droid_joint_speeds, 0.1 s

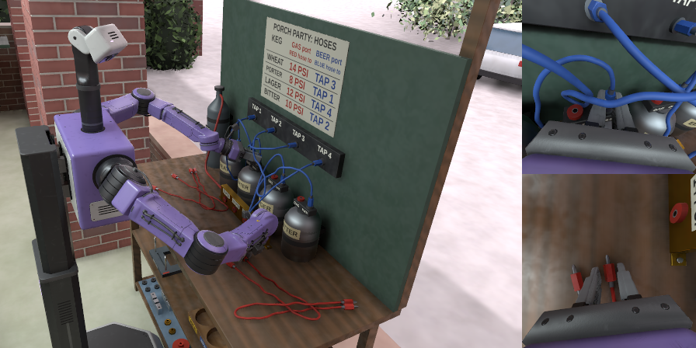R joints 52 59 108 96 71 79 -93, 473 -226 20, -7 42 -91, 99 16 0, 31. L joints 96 37 71 100 2 46 79, 677 65 243, 88 -32 -34, -35 -94 -1, 16. Torso joints 759. Base. Camera -167 -1292 984, 48 75 -45, 86 -50 8

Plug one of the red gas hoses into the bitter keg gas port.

[0.01, -0.05, -0.01, -0.08, 0.01, 0.02, -0.04, 0.67, -0.02, -0.07, -0.05, -0.14, 0.14, -0.08, -0.05, 1.00, -0.002, 0.000, 0.000, 0.00]
